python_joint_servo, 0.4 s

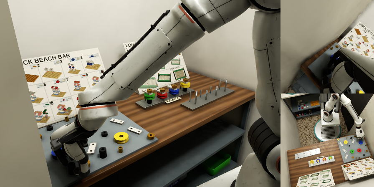R joints -56 10 124 -60 27 71, 404 428 840, -1 0 -100, 91 41 -1, 23, tips 24 35 154, 24 98 156, 9 62 105, -14 57 94, -31 56 85. Torso joints 427. Base. Camera -155 471 1330, 81 -41 -41, -45 -89 -1
arm.servo_j([-0.985, 0.177, 2.158, -1.048, 0.464, 1.240])
arm.gripper.move(0.023)
arm.move_thumb(0.024, 0.035, 0.154)
arm.move_index(0.024, 0.098, 0.156)
arm.move_middle(0.009, 0.062, 0.105)
arm.move_ring(-0.014, 0.057, 0.094)
arm.move_little(-0.031, 0.056, 0.085)
torso.move(0.427)
base.move(0.000, 0.000, 0.000)

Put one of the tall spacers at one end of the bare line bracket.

arm.servo_j([-0.984, 0.186, 2.161, -1.069, 0.455, 1.267])
arm.move_thumb(0.023, 0.035, 0.155)
arm.move_index(0.024, 0.098, 0.157)
arm.move_middle(0.009, 0.062, 0.106)
arm.move_little(-0.030, 0.056, 0.085)
